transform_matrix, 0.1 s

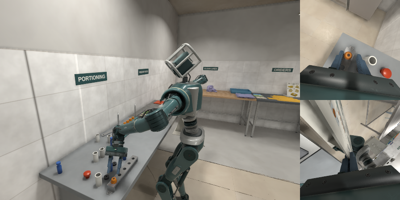R 108 -409 187, -40 61 -68, -87 -1 50, 2. L 271 574 92, -15 56 -82, 97 26 0, 40. Base. Camera -145 1074 638, 38 -89 -25, -92 -39 1
right matrix: -0.300 -0.866 -0.400 0.108 -0.790 -0.009 0.613 -0.409 -0.534 0.500 -0.682 0.187; gripper: 0.002
left matrix: -0.207 0.966 -0.152 0.271 0.790 0.257 0.557 0.574 0.578 -0.004 -0.816 0.092; gripper: 0.040
base: 0.000 0.000 0.000

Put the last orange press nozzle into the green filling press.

right matrix: -0.302 -0.865 -0.402 0.108 -0.790 -0.009 0.613 -0.409 -0.533 0.502 -0.681 0.188; gripper: 0.000
left matrix: -0.206 0.967 -0.152 0.269 0.789 0.256 0.559 0.578 0.579 -0.005 -0.815 0.082
